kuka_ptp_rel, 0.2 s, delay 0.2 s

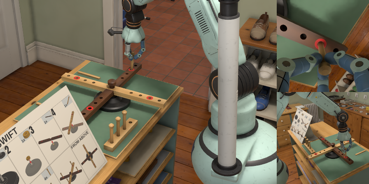R joints 23 25 100 -1 43 69, 472 -221 994, 8 -10 -99, -2 -100 10, 6, tips 0 -10 146, 10 6 146, -10 7 146. Torso joints 291. Base. Camera -315 1208 1863, 39 -74 -54, -88 -48 2

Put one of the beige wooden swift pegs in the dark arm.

GRIP(0.0)
